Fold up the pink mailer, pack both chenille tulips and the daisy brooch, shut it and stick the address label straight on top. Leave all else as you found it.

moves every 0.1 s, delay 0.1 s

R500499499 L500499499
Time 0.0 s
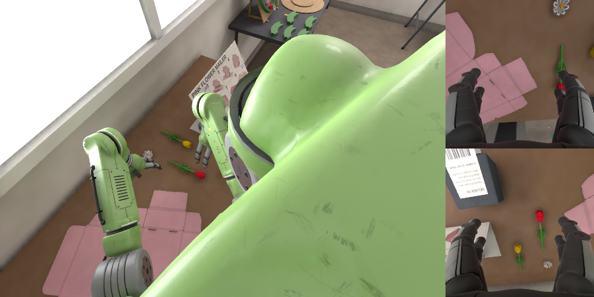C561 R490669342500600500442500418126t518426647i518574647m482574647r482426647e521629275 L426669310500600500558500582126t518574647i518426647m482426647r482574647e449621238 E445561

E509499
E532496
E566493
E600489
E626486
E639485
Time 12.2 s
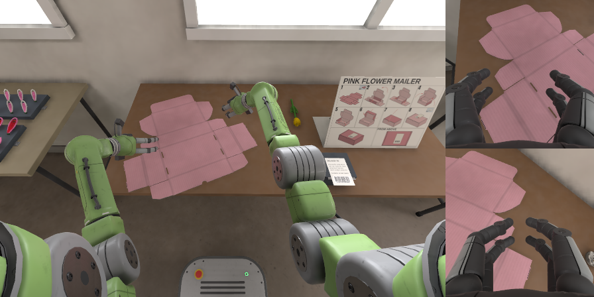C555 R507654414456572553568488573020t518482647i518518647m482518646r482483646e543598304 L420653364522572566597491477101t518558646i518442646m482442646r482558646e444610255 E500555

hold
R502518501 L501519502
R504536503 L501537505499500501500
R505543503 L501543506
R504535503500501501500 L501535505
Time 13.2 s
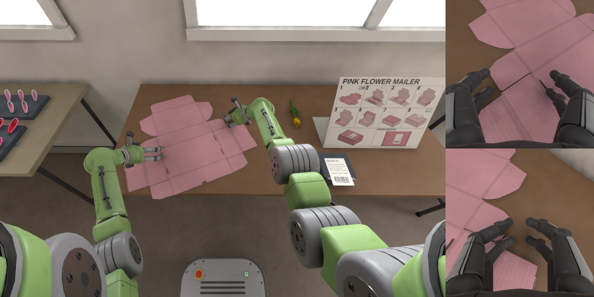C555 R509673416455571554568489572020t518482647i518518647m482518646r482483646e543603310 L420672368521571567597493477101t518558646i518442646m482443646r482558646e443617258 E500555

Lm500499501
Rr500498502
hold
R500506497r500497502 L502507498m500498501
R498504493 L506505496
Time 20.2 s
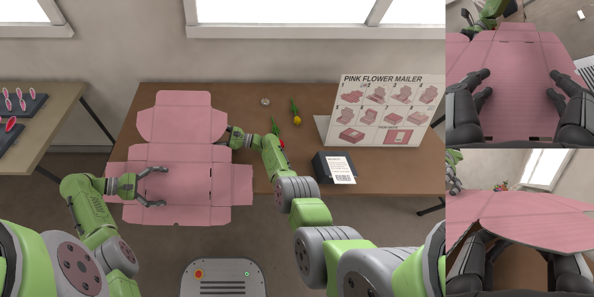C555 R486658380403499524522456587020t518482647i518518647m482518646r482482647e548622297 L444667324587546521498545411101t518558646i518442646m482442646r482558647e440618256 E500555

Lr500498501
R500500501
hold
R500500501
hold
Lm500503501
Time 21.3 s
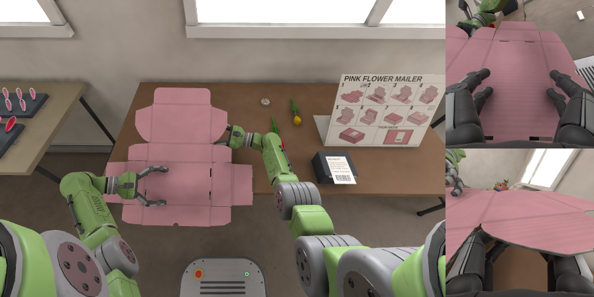C555 R486655379403500525521451584020t518482647i518518647m482518646r482482647e548623294 L444667324586547520498542409101t518558646i518442646m482442647r482559647e440618256 E500555

R501491489521496492500 L503506504487497507500
R501495488521495491500 L503506505486497507500r500496501
R501499487520494491500 L502506503487497506500
R500502488519492492500t500499500 L502506502488498505500r500494501
R500504490520491493500 L501506502489498505500m500500501r500493501
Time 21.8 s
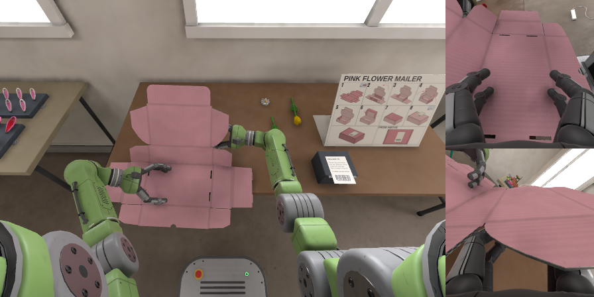C555 R486651372402507518505419559019t518483647i518518647m482518646r482482647e548625287 L445668326579561512497523403101t518558646i518442646m482444647r482560646e440616258 E500555

R500506491520490494500 L501506502490498505500
R500507492520490495500 L501506502491498505500m500499500r500492501
R499508492520490496500 L501507502491498505500
R499508492521490497500 L501507501492499505500
R499507491521489498500 L501506500492499504500m500498500r500491502
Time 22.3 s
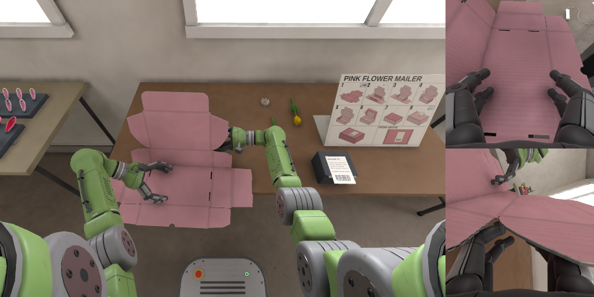C555 R486654368401512504490404526021t518482647i518519647m482518646r482482647e549625291 L445669327573568503498506400101t518558646i518442646m482444647r482561646e439614261 E500555

R499503489522489498500 L500506500494499503500r500490502
R498498485522489498500 Lm500498500
R499496482523489499500i500499499
R499497482523488500500 Lm500497500r500491502
R499498482523488500500 Lm500497500
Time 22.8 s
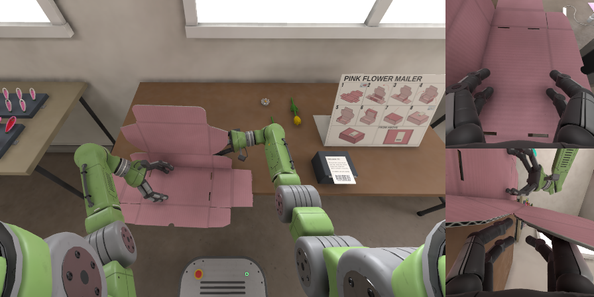C555 R486654360402516490486402485021t518482647i518518647m482518646r482482647e548625292 L445669328571571499498500400101t518558646i518442646m482443647r482558646e439612263 E500555

R498499480523489499500
R499500488512495499500i500499500 Lm500497500
R500501505492504500500
R500501519477511501500
R500502524472514501500 Lr500493501
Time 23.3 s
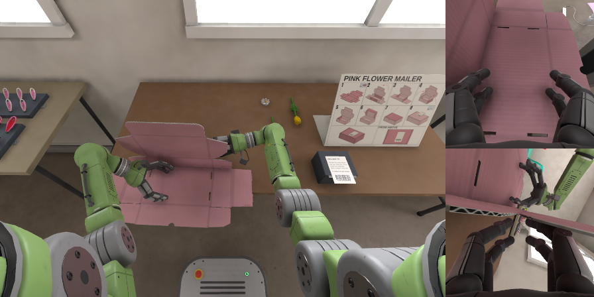C555 R486654357403518486487405471019t518482647i518517646m482518646r482482647e548626291 L445669328570571498498500400101t518558646i518442646m482442647r482557647e439612263 E500555

R500504523471514501500i500501501 Lm500497500
R500505522471515501500
R500507522471515501500
R500508521471515501500i500501500 Lm500496499
R500510521470515502500i500501500
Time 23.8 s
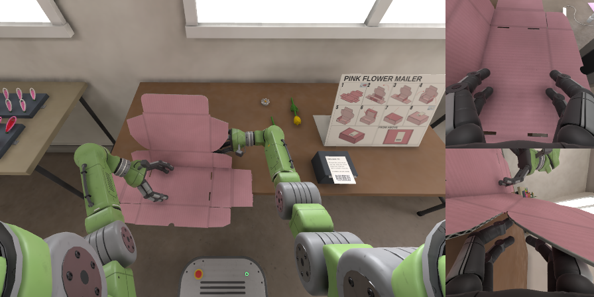C555 R486657368401513502488404524020t518482647i518517647m482518646r482482647e549624294 L445669328570571498498500400101t518558646i518442646m482443647r482557647e439612263 E500555

R500513521470514503500 Lr500493500
R500511517477512503500e499495507 L494499499500498500500
R500505509488507501500 L482487500500495500500r500494501e495499500
R500501502 L465482503500491500500t500504500i500496500m500494500r500502501e489498503
L450487503500488500500m500498500r500509500
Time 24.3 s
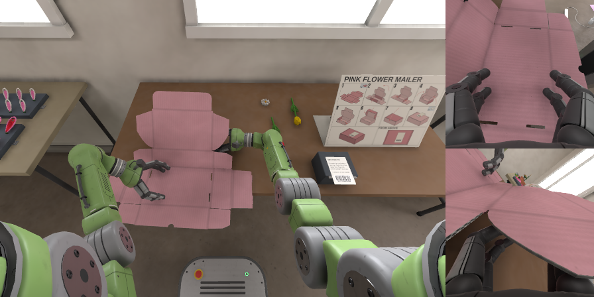C555 R486662375402512514498419558021t518482647i518518647m482518646r482482647e549622296 L441666327570571501502500400101t518558646i518442646m482439646r482552647e439612262 E500555

L442495503500487500500t500504500i500496500r500510499
L438499503500486500500t500504500i500496500m500499501r500509499
L438500504500486501500
L438500505500485501500t500505500i500494500m500495500r500507499
L448503504500487501500i500496500r500505500
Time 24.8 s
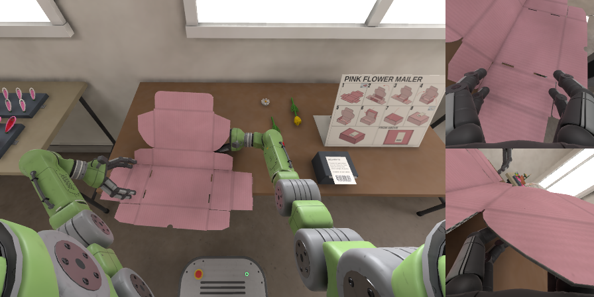C555 R486662376402512515499419558021t518482647i518518647m482518646r482482647e549623295 L411664330569570517525499403114t518565646i518436646m482435647r482564647e426610267 E500555

Re500498501 L465510501500492501500m500497500e481509505
L483517500500496502500m500499500r500501500e491513502
L495520500
L501515500
L502512498
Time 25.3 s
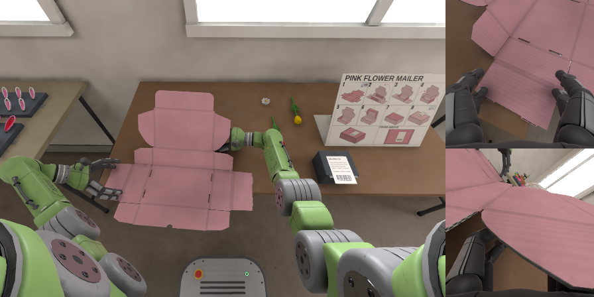C555 R486661376402512515499419558021t518482647i518518647m482518646r482482647e549622296 L397668332566571526536501407120t518568646i518432646m482433647r482569646e416612270 E500555

Lm500499500
Lr500498501
R498500501500500500500 L502512497m500498500
L502512497499500499500r500497502
Lm500497500r500496502
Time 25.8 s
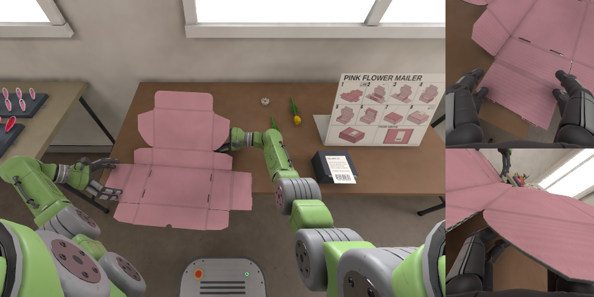C555 R486661376402512515499419558021t518482647i518518647m482518646r482482647e548622297 L396669333565571526536501407120t518568646i518432646m482434647r482570646e415612271 E500555

R500494496499500499500
R504482490496499499500 Lm500496500r500495502
R506474484497498498500
R504473482502496497500 Lm500495499r500494502
R500477480508493497500
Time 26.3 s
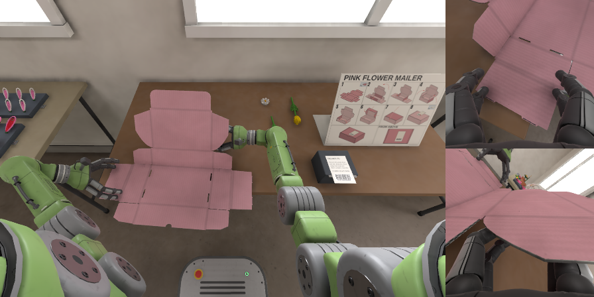C555 R488654372402514513496420560021t518482647i518518647m482518646r482482647e549623291 L396668333565571526536501407120t518568646i518432646m482434647r482570646e415612271 E500555

R497480479515489497500e500496492 Lr500494502
R495486477520485497500 Lm500495498
R493489475521483497500
R493495473519482497500 Lm500494498
R493498472517483497500 Lr500493502
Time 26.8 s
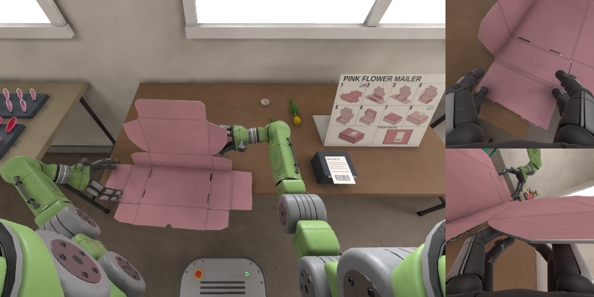C555 R487647359402519496481407532021t518482647i518518647m482518646r482482647e548623286 L396669333565571525535501406120t518568646i518432646m482433647r482570646e414612271 E500555

R493503472515485494500 Lr500493503
R491508472513487490500
R489513473511491485500 Lm500493499r500492503
R488517477511494481500
R488518482510498478500
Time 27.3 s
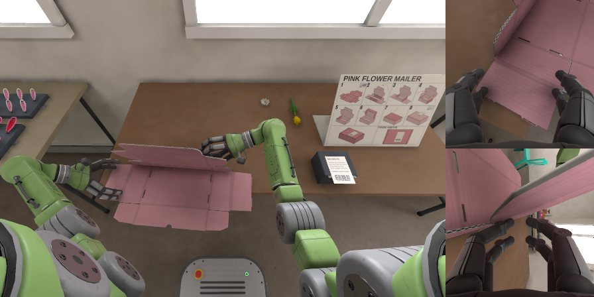C555 R483650345409538482461408503018t518484646i518518647m482518646r482482647e546624281 L396669333565571525535500406120t518568646i518432646m482433647r482569647e414612271 E500555

R487518487509501477500t501497501 Lm500493498r500492502
R488517491507503479500t501496501
R489516494505504482500
R495510501501502494500t500495501
R504502511495497512500t500494502
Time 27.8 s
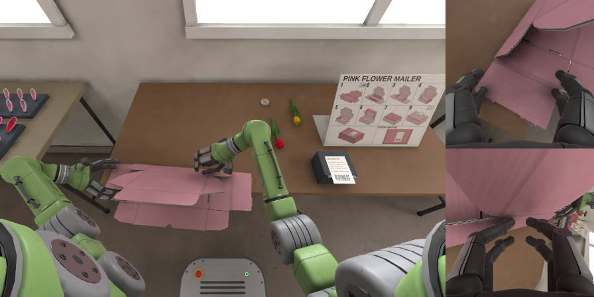C555 R479659340428569491432427493017t519486645i518518647m482518646r482482647e542626272 L396669333565571525535500406120t518568646i518432646m482431647r482568647e414612272 E500555

R511497520491496525500t500492503 Lm500496498
R514493524489498530500
R513492525487504527500t500495502 L503512498
R511488529484511523500t500497501
R508488530481516516500 Lm500497499
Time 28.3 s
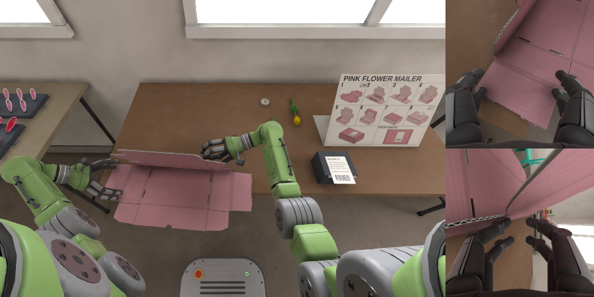C555 R484655349407531482467406508024t518478648i518518647m482518646r482482647e546624284 L396669333565572525536500407120t518568646i518432646m482431646r482569646e415612271 E500555

R506491530479520509500t500501500 Lr500491502
R504498528476521504500t500502499
R504504528474521503500t500503499 Lm500498500r500491503
R504509528473520504500t500503499
R505515528473518505500 Lm500499500
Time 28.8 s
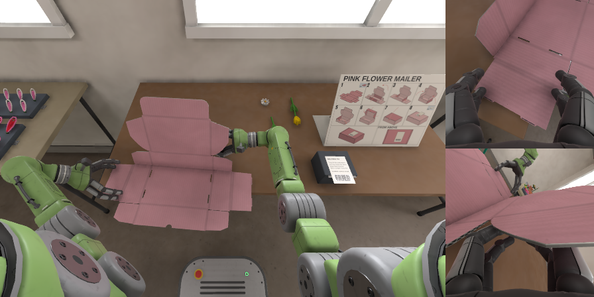C555 R487653363401516503487413548023t518479647i518518647m482518646r482482647e549624287 L396669333565572525536500407120t518568646i518432646m482430645r482568646e415612271 E500555

R504514521479514504500t500502500 Lm500499500
R501508512489508502500
Rt500501500 Lm500500501
R499500501499501500500
R499500500
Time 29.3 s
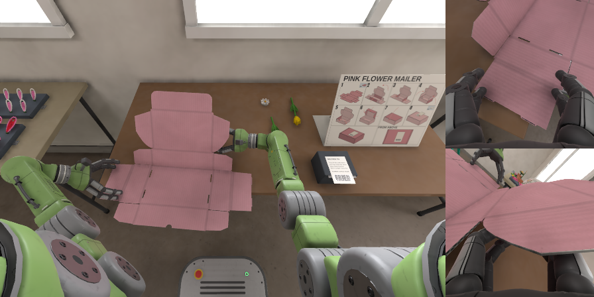C555 R489658372402514517503430572020t518482647i518518647m482518646r482482647e549624289 L396669333565572525536500407120t518568646i518432646m482430646r482568646e415612271 E500555

hold
R507499499 L503509498m500501500r500491503
R523496496 L503503497
R535494493499501500500t500497499i500502500m500502500r500497500 L503497497
R539493491 L503491498m500503501
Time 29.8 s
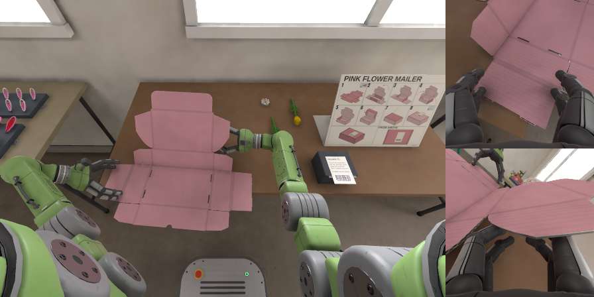C555 R494657371403514518503431572020t518482647i518518647m482518646r482482647e551624287 L396669332565572524535499406120t518568646i518432646m482429646r482567647e416612270 E500555

R541493491499501501500t500498500m500502500 L502485498r500495501
R542493491r500499500 L502483497r500505498
R542493491499500501500t500498500i500503500m500503500r500497500 L501484497r500507497
R541493491 L501485498r500507498
R532495493499500500500t500498500r500498500 L500488499r500504499
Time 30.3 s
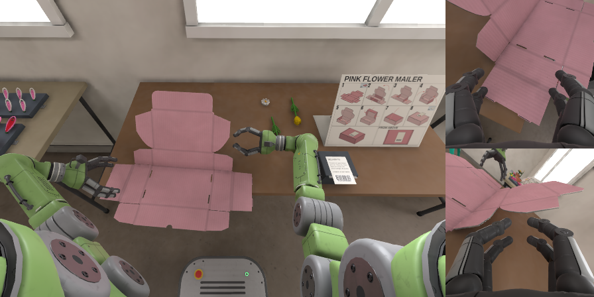C555 R517653367403514519505432573027t518479646i518521647m482521647r482478647e559624282 L397662331566571525536500407120t518568647i518432646m482432647r482565647e417608269 E500555

R516498496
R504499499 L501498499
L501500499
hold
hold
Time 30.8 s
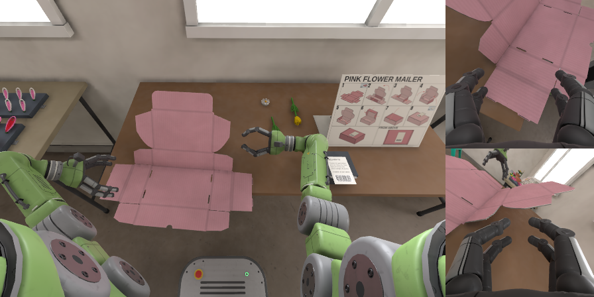C555 R523652365403514519505433574030t518477647i518523647m482523647r482477647e562624282 L397660331566571525536500407120t518568647i518432646m482432647r482568647e417606268 E500555

hold
R501500498
L500500500
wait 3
B496502499
B486506495
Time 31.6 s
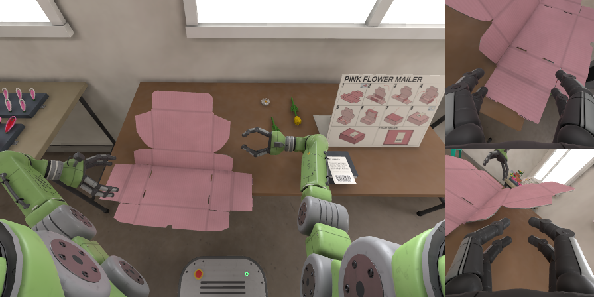C555 R523653365403514519505433574030t518477647i518523647m482523647r482477647e562624282 L397660331566571525536500407120t518568647i518432646m482432647r482568647e417606269 E500555

B472513490
B459519485
B450524483
B446526481
B449525482
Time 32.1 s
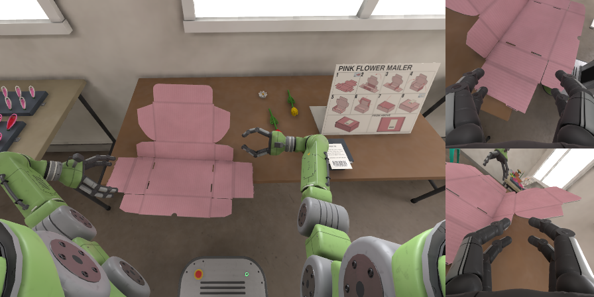C555 R523652364403514519505433574030t518477647i518523647m482523647r482477647e561624280 L397660330566571525536500407120t518568647i518432646m482432647r482568647e417606267 E500555

B457520484
B469514489
B484507494
L503500502
hold
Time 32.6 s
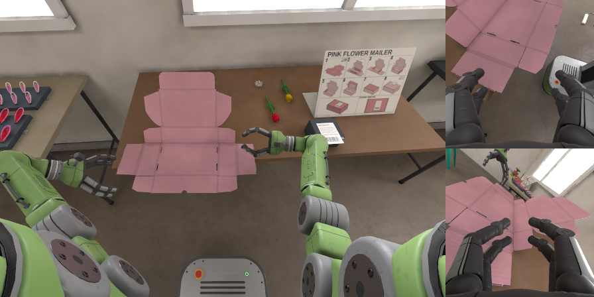C555 R523652366403514519505432573030t518477647i518523647m482523647r482477647e563624284 L398660332566571525536500407120t518568647i518432646m482432647r482568647e418607271 E500555

hold
hold
hold
hold
hold
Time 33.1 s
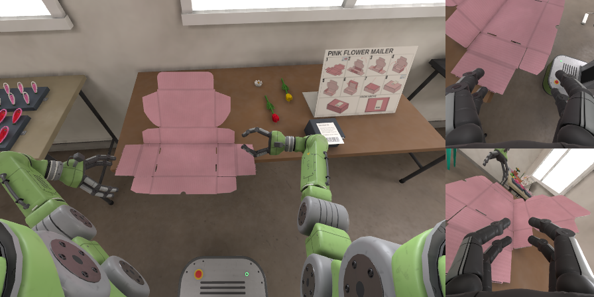C555 R523653365403514519505433574030t518477647i518523647m482523647r482477647e561624281 L397660330566571525536499407120t518568647i518432646m482432647r482568647e417606268 E500555

hold
R501503490512499499500 L511499506504509506500
R502506478524497497500 L522498510508518512500
R502507471530497496500 L528497511510522515500
R502506472530497496500 L528496511511522515500
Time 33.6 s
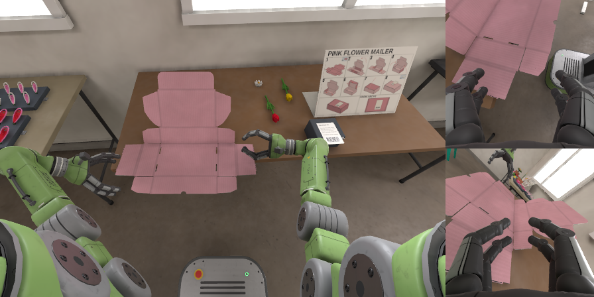C555 R523654361403513520502422562030t518477647i518523647m482523647r482477647e561626277 L401660333563575521524507403120t518568647i518432646m482432647r482568647e421608269 E500555

R502507472530496497500 L527497513511523515500
R502507473529496497500 L527498513510523514500
R501508474529496497500 L527499513510522514500
R501508474530496496500 L527498513510522514500t500498500i500502500m500502500r500498500
R501508473530496496500 L527498512510523515500t500493501i500510502m500509502r500491502
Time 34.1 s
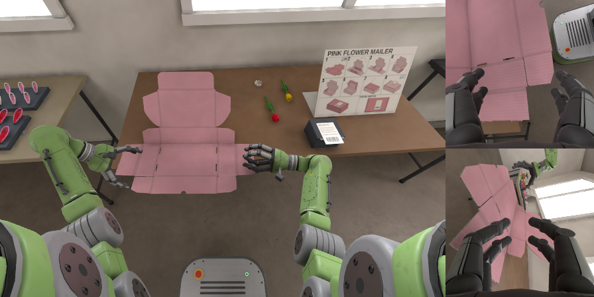C555 R524657347403509520494401514030t518477647i518523647m482523647r482477647e558632265 L414660339548587514480526405120t518568647i518432646m482432647r482568647e431613270 E500555

R501507472530496496500 L527497512510523515500t500498500i500502500m500501500r500499500
R501507473530496497500 L527498512511522514500t500493501i500511502m500510502r500490502
R501507473530496497500e498503492 L527498512511522514500t500502500i500497499m500497499r500503499e515517498
R501507474529496497500e495504485 L527498511510522514500e509511499
R501507474529497496500 L527498511510522515500t500504499
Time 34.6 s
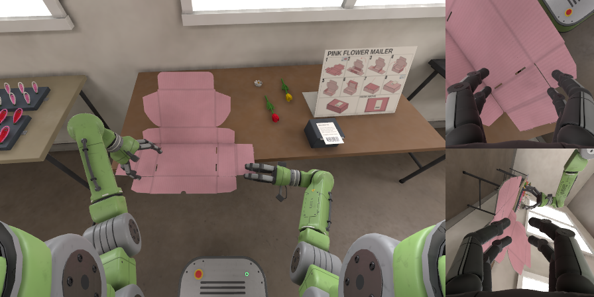C555 R524661335402506518488407466030t518477647i518523647m482523647r482477647e555636256 L426659346531594514442531425107t518562647i518440648m482439648r482561648e439620269 E500555

R501507473530497496500 L527498511510522515500
R502508474529496496500 L527498511511523515500
R500518478526496497500 L527499511511523514500i500499500
R499530484521497498500 L527499512510522514500t500497500i500502500m500502500r500498500
R498542493512498499500 L526499512510522514500t500494501i500506501m500505501r500495501
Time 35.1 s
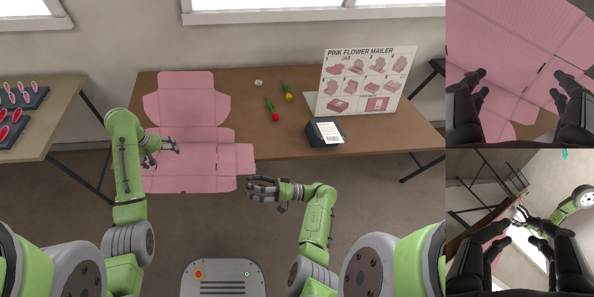C555 R525666321401504515486441421030t518477647i518523647m482523647r482477647e552638248 L441658353511596524408519464115t518566646i518435647m482435647r482565647e447625267 E500555

R496548500 L525501513509522514500t500486502i500519503m500517503r500483503
R484540504501501499500 L520511516501518511500t500498501i500504501m500503501r500497501
R471525506500502499500 L514522521493512507500t500491501i500515501m500515501r500485501
R462512506500503499500e496502497 L507529522487506503500t500507499i500490498m500492498r500508498e503496540
R460504506500503499500 L501530518486502500500i500491498
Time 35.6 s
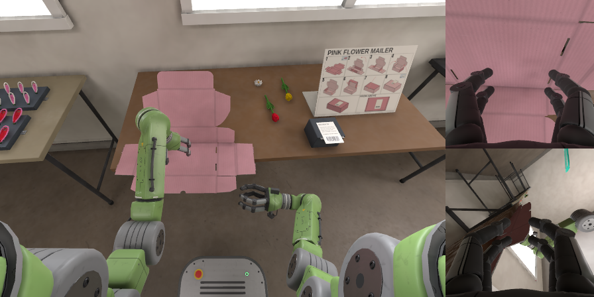C555 R518685321401502514487450414030t518477647i518523647m482523647r482477647e553642253 L451662361500596527400500498095t518557648i518446648m482445649r482555649e451628271 E500555

R459501505499503499500 L499524511490500499500m500489498r500511498
R459500504499504499500 L499517502t500503499
R459500504500504499500 L500511497
R461501505
R475500505500502500500 Li500498501
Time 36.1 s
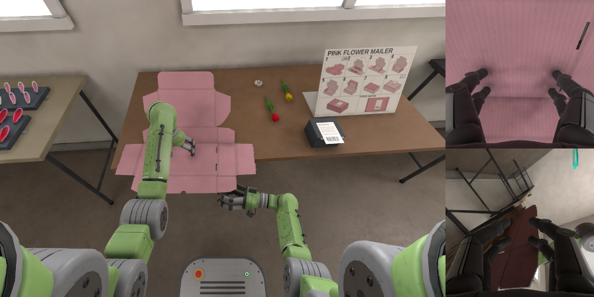C555 R497687324402503519482450415030t518477647i518523647m482523647r482477647e550642250 L452671367501599514400501500109t518563647i518438646m482437647r482562647e451626284 E500555

hold
hold
hold
Li500497501
hold
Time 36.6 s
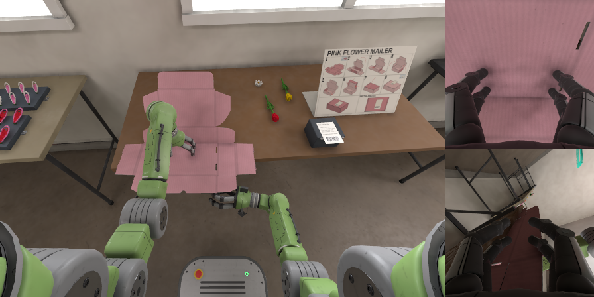C555 R491688326402503520481450415030t518477647i518523647m482523647r482477647e550642250 L452671367501599514400501500109t518563646i518438647m482437647r482563647e451626284 E500555

R499499502 Li500497500
Li500496500
R499499502
hold
hold
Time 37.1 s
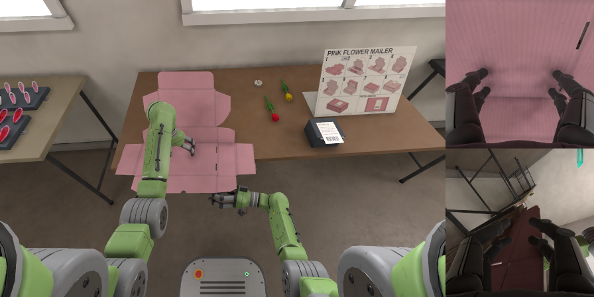C555 R491687326402503520481450415030t518477647i518523647m482523647r482477647e550642250 L452671367501599514400501500109t518563646i518438647m482437647r482563647e451626284 E500555

Li500496499
R500495499496500501500 Li500495499
R500485496489500502500 Lt500499501
R499477494482500504500
R499475493475500505500
R499476495471500506500m500503501
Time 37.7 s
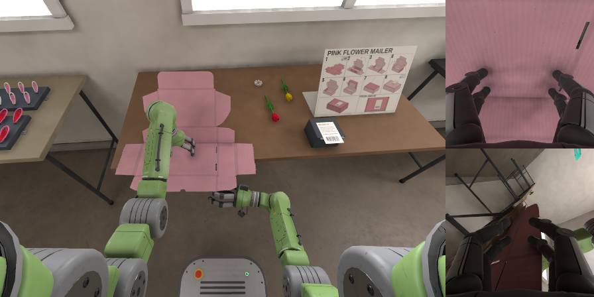C555 R491682325402504520482438423030t518477647i518523647m482521646r482477647e549641246 L452671367501599514400501500109t518563647i518438647m482437647r482563647e451626284 E500555

R499477499470501506500m500504501
R498478502470503505500m500505501 Lt501500501
R498479504470504505500m500506501
R498480505469504505500m500507501
R498482508469505504500m500508501
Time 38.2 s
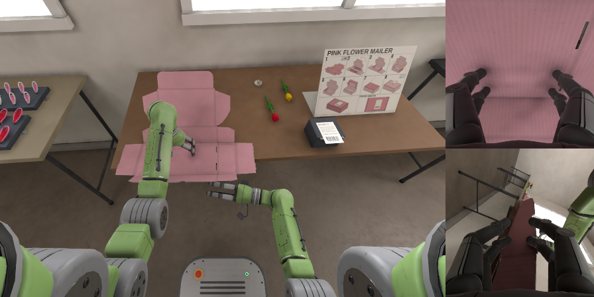C555 R490671324402506521487407466030t518477647i518523647m482519646r482477647e549638240 L452671367500599514400500500111t519563647i518436646m482437647r482563647e451626284 E500555

R498483510470506502500m500508501 Li500498500
R497485511470507502500m500508502 Lt500499500
R497487512470508502500m500508502
R497489514470508501500 Lt500500499
R497490516470507500500m500507501 Li500499500
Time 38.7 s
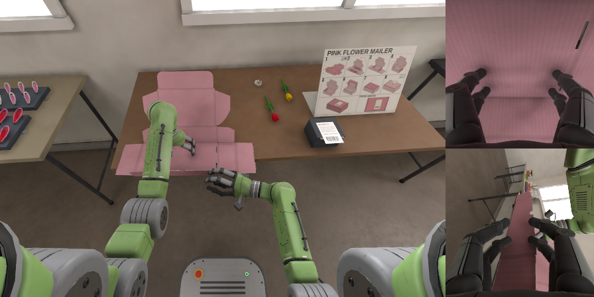C555 R489663329405514527491402520030t518477647i518523647m482522647r482477647e549634238 L452671368500599514400500500111t519563647i518436646m482437647r482563647e451626284 E500555

R498492517470506499500
R498495517469506498500
R497498517469506497500
R497500517470506497500m500504501 Li500500501
R497502517471506496500 Lt500499501
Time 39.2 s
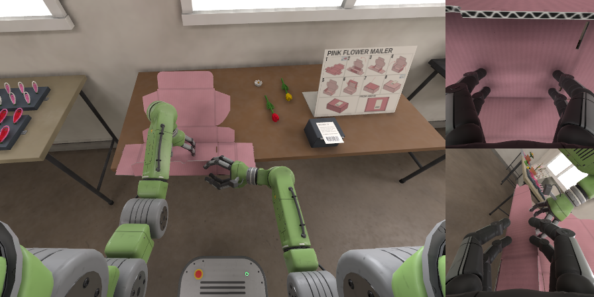C555 R488660336408529526494423564030t518477647i518523647m482525647r482477647e549630245 L452671368500599514400500500112t518563646i518436646m482437647r482563647e451626284 E500555

R497504515474505496500m500502501
R497505513477504496500m500500501 Li500500501
R498504507488502498500m500499500 Li500501501
R501501495508499501500
R502501485523495503500m500499500
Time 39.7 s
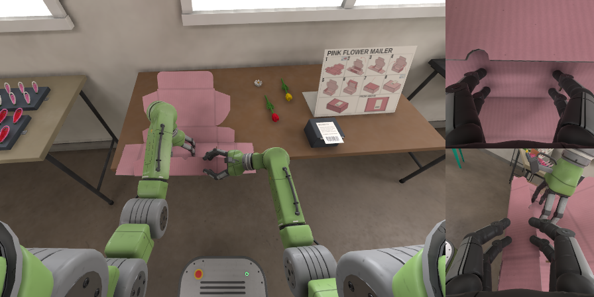C555 R487661343412544518498458591030t518477647i518523647m482526647r482477647e548627256 L452671368500599514400500500112t518563647i518436647m482437647r482563647e451626284 E500555

R503501481530494503500
R503502481532494503500t500496500i500504500m500503500r500496500
R503505481532494503500m500505500 Li500502501
R502508482532493503500t500496500i500504500m500506500r500496500
R502510484532493502500t500496500i500504500m500507500r500496500
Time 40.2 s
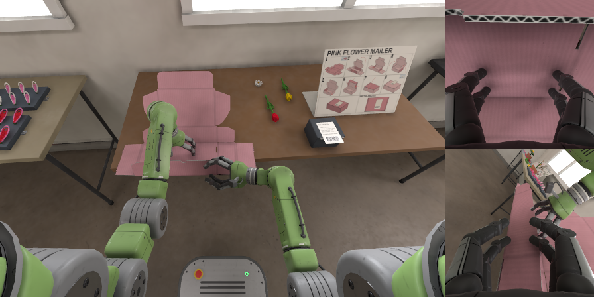C555 R488661335408528527493421561035t518474647i518525647m482526647r482475647e549631242 L452671368500599514400500500112t518563647i518436647m482437647r482563647e451626284 E500555

R502512486531493501500m500506500
R503513487531493500500
R505513489529492499500t500496500i500504500m500506500r500496500 Lt501498501
R509513491524493498500t500496500i500504500r500496500 Li500503501
R519508494513494498500m500501500r500496500
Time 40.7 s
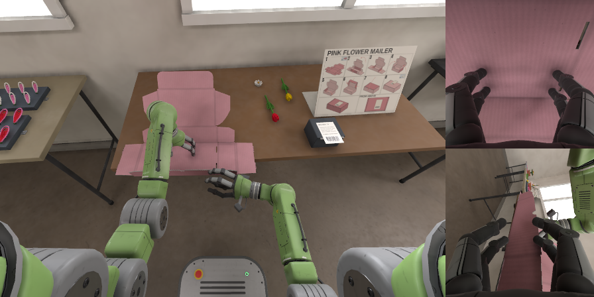C555 R490666327404512526490401509044t518470647i518530647m482533647r482471647e549636238 L452671368500599514400500500112t518563647i518436647m482437647r482563647e451626284 E500555

R535500496496496497500
R548493498482497495500t500497500i500504500m500501500r500496500
R553491499476498495500m500501500r500497500
R546492502473499496500
R532494508470501497500 Lt500498501
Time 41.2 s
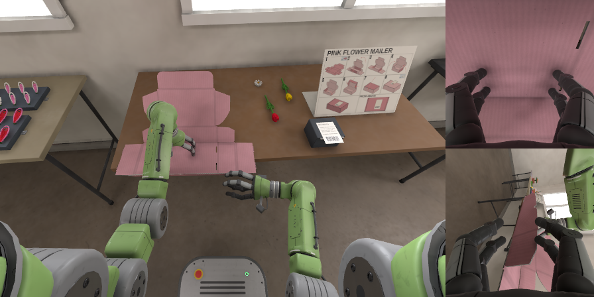C555 R506667325403518519485402512052t518466647i518534647m482535647r482466647e549635242 L452671368500599514400500500111t519563647i518436647m482437647r482563647e451626284 E500555

R519496513468503497500 Li500503501
R510498516468504498500
R505498518468505498500 Li500504501
R503498518468506499500 Lt500497500
R503498518469506499500t500497500i500502500m500502500r500497500
